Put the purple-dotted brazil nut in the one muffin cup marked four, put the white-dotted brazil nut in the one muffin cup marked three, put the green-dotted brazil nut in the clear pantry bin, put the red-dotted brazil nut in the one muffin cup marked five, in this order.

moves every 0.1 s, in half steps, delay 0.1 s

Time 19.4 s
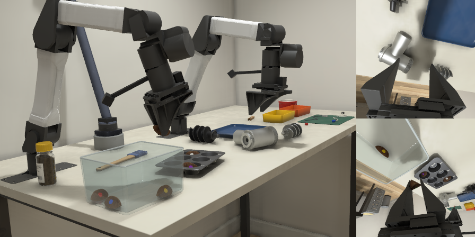C509 R489545484532593517456499590023 L562551580498600499562502578075

R441484419499428495500
R437494414500434496500
R439508413501440498500
R447520427502448501500
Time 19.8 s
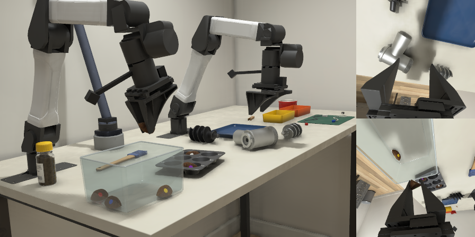C509 R480542472530593521435503576023 L562551580498600499562502578075

R460520446
R475512464
R486504476502482497500
hold
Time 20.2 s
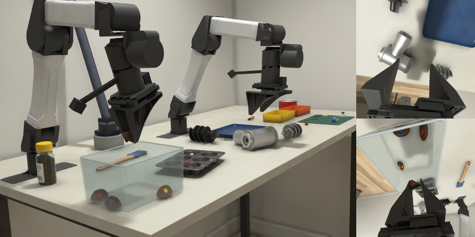C509 R473545463524594526424501565023 L562551580498600499562502578075

hold
hold
R503502495
R503504495
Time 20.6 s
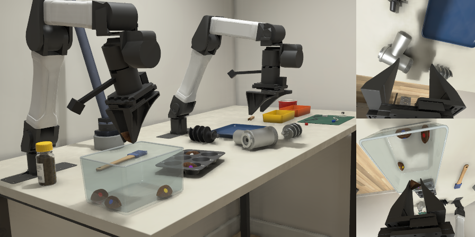C509 R473545462524594526422502563023 L562551580498600499562502578075

R502516497499500497500
R503536495495502497500
R511578485493504496500
R517616480491504495500
R518632478491504495500
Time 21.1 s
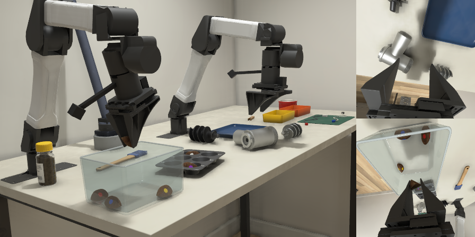C509 R473549463523593527422502563023 L562551580498600499562502578075

R516636481492504498500
R509622489497502501500
R500602496500502504500
R496572500501502505500
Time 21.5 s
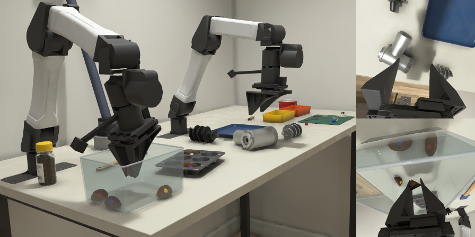C509 R473566462523594526422502563023 L562551580498600499562502578075

R494546503500502504510
R494528503500502504507
hold
hold
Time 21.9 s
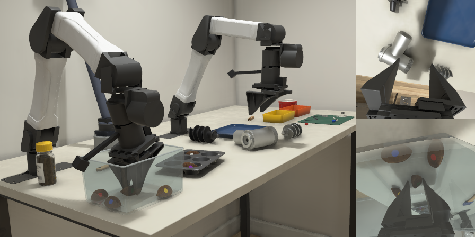C509 R472573463522594527422501563030 L562551580498600499562502578075

hold
hold
R501480503500502500500
R502444504
R480420502500498507500
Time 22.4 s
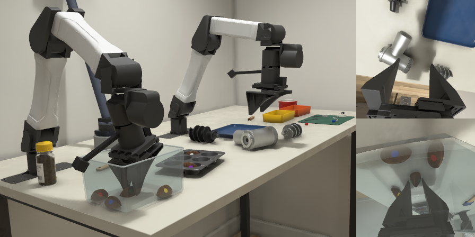C509 R472573463522594527422501563030 L562551580498600499562502578075

R455406497502496520500
R430424485501494533500
R409454477503492546500
R402484470505492551500
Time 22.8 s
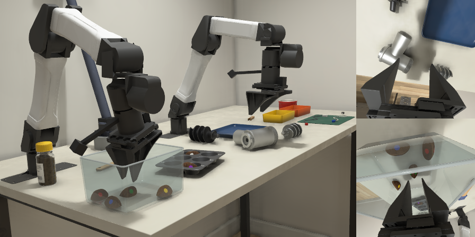C509 R470564462516595527422496562030 L562551580498600499562502578075

R407508469507494551500
R426522473508494542500
R448520479505496531500
R469510482
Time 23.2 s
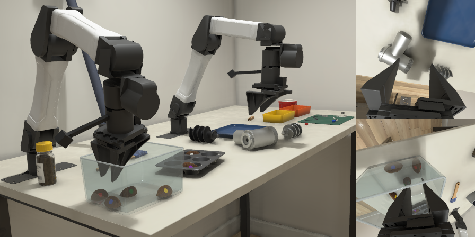C509 R459564458497595530424479561030 L562551580498600499562502578075

R482502483
hold
hold
hold
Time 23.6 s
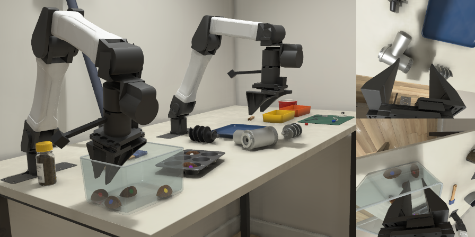C509 R457564457493595529425476561030 L562551580498600499562502578075

hold
R498518492505500503500
R500530493508500502500
R494542499510500506500
R488552505514500508500
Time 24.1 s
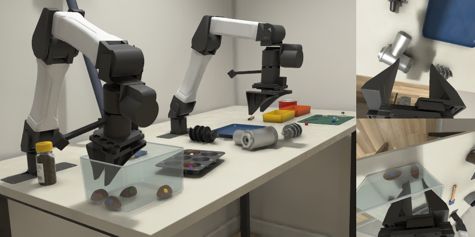C509 R457566456492595531425474561030 L562551580498600499562502578075

R489548507
R490546506
R496542502
R506536494501498494500
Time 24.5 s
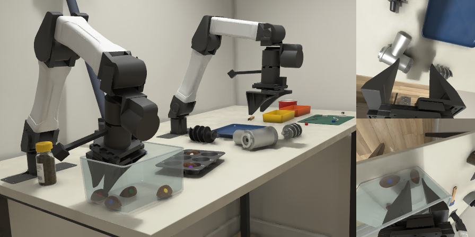C509 R455570457489593534426469560030 L562551580498600499562502578075

R520520482492498482500
R531504474483496469500
R538492471477496461500
R546480465470494452500
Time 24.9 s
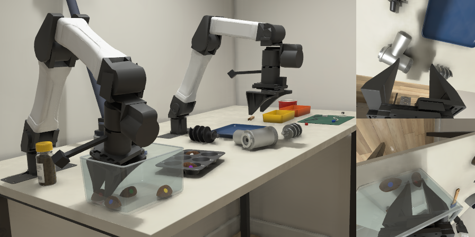C509 R456573457491594533425472560030 L562551580498600499562502578075

R547480463468494451500
R540488468473494459500
R522514483487496474500
R505540499499498490500
